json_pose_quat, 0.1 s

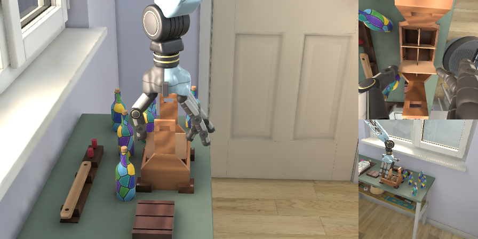R 689 -166 130, -1 1 -100, -100 -3 1, 95, tips 0 -63 176, 30 107 171, 0 55 178, -30 95 177. Base. Camera 605 906 670, 5 -90 -42, -100 -5 1
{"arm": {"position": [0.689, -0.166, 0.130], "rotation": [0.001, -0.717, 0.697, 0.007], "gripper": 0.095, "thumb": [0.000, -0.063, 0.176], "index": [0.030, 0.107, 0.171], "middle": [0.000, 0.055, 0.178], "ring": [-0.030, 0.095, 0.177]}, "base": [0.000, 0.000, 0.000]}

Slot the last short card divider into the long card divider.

{"arm": {"position": [0.689, -0.166, 0.112], "rotation": [0.001, -0.717, 0.697, 0.006], "gripper": 0.080, "thumb": [0.000, -0.039, 0.175], "index": [0.030, 0.108, 0.170], "middle": [0.000, 0.023, 0.173], "ring": [-0.030, 0.094, 0.177]}}
